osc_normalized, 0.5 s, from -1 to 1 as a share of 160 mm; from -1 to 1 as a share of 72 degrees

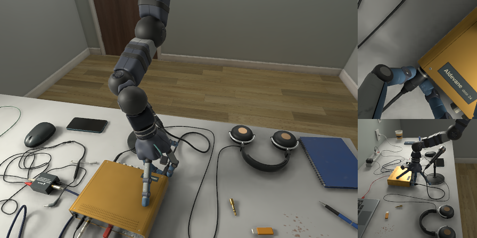R 289 -292 29, 32 8 -94, -82 -47 -32, 11, tips 0 -14 146, 120 0 124, 0 14 146, -116 0 128. Base. Camera 591 -524 570, -54 53 -65, 69 72 0

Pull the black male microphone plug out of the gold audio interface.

[0.002, 0.004, 0.019, -0.117, -0.023, -0.004, 1.00, 0.000, -0.062, 0.058, 0.049, -0.048, -0.036, 0.000, 0.080, 0.091, -0.007, 0.000, -0.007, 0.000, 0.000, 0.000]
